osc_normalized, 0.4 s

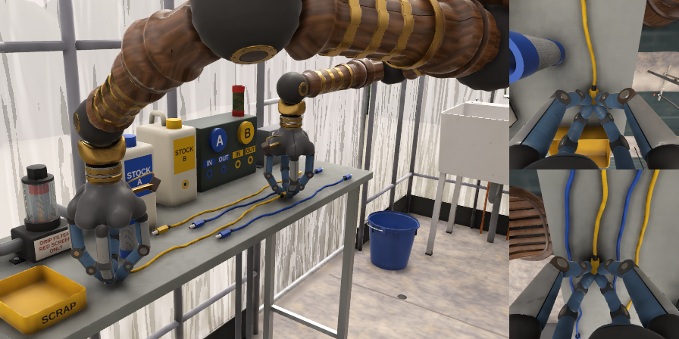R 597 -8 20, 0 0 -100, 71 -71 0, 10, tips 0 -18 177, 16 4 177, 1 12 175, -11 -1 175. L 593 582 20, 0 -1 -100, -72 -70 0, 7, tips 0 14 176, 15 -3 176, 1 -13 176, -11 0 176. Base. Camera -87 1067 462, 57 -77 -29, -80 -60 2

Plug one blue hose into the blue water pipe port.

[0.000, 0.000, 0.000, 0.000, 0.000, 0.000, 0.87, -0.013, -0.145, 0.094, 0.170, 0.107, 0.119, 0.025, 0.082, 0.044, -0.064, -0.066, 0.032, 0.000, 0.000, 0.000, 0.000, 0.000, 0.000, 0.90, -0.006, 0.106, 0.062, 0.170, -0.095, 0.119, 0.063, -0.114, 0.069, -0.119, 0.063, 0.069, 0.000, 0.000, 0.000]
